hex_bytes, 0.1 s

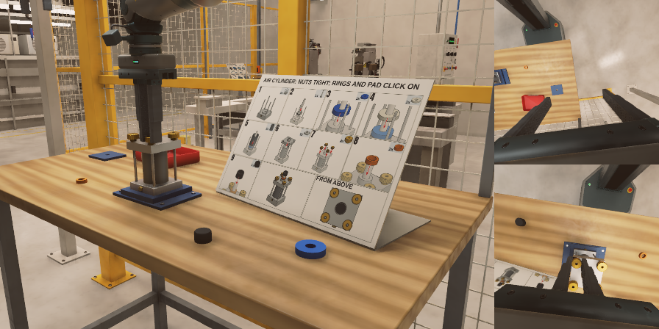R -203 154 864, 0 100 0, -78 0 63, 23. L -638 -157 1348, 0 100 0, -79 0 62, 128. Base. Camera 1140, 0 24 97, 100 1 0

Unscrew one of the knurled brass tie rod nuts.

7FB8008007FC7F456AFFF800800800800800800000800800800
